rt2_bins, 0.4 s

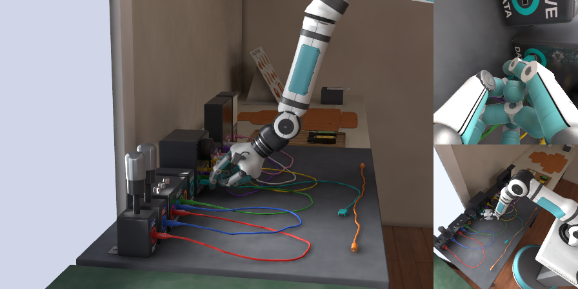R 732 35 30, 73 -1 -68, 22 -94 25, 20, tips 0 15 123, 11 -6 148, 10 17 151, 17 -11 102, 22 8 79. Base. Camera 407 1730 519, 18 -96 -21, -98 -19 0

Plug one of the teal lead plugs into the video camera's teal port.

0 130 128 128 128 128 128 219 128 128 128 128 128 128 128 128 128 128 128 128 128 128 128 128 128 128
